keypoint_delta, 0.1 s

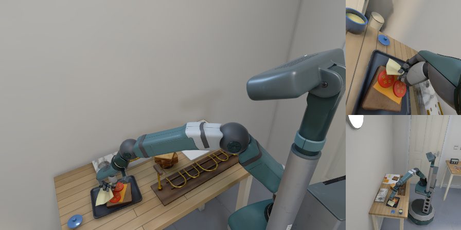R -288 679 587, 0 100 8, -100 -1 6, 1, tips 15 40 123, 22 58 125, 4 54 124. Camera 731, -2 50 86, 100 4 0

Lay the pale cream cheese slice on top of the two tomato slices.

R513499499496500501505500500t502507497i499493498m500500500
